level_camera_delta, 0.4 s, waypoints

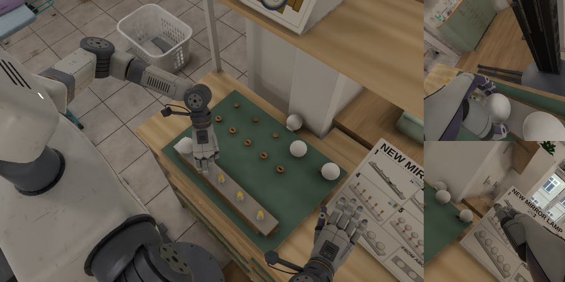R 204 888 232, 27 88 38, 51 -47 72, 30, tips 55 104 75, 27 143 97, 4 153 102, -17 145 97, -40 123 85. L -137 943 501, -1 100 1, -6 -1 100, 60, tips 15 -9 124, 24 -84 125, 7 -84 125, -10 -41 63, -22 -40 58. Base. Camera 1022, -10 85 52, 99 12 0

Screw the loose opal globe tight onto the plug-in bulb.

R500500500500500500500t500500500i500499501m500500500r500500500l500500500 L501500499500405498501t500500500i500499500m500500500r500500502l500500500 B500499500
